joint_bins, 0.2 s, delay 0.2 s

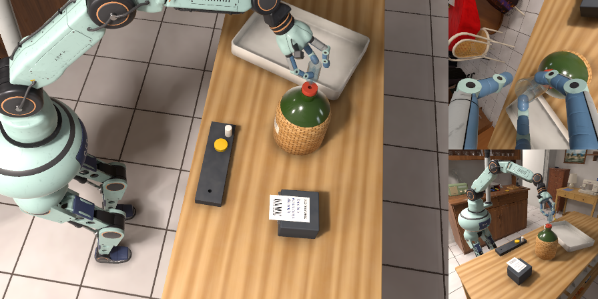R joints -7 36 64 147 -40 52, 748 9 355, 61 -26 -75, -68 33 -66, 37, tips 0 -26 146, 24 14 146, -23 13 147. Torso joints 280. Base. Camera 429 -792 1381, 5 49 -87, 100 -9 0

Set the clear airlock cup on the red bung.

128 129 131 125 131 131 40 128 128 128 128 128 128 128 128 128 128 128 128 128
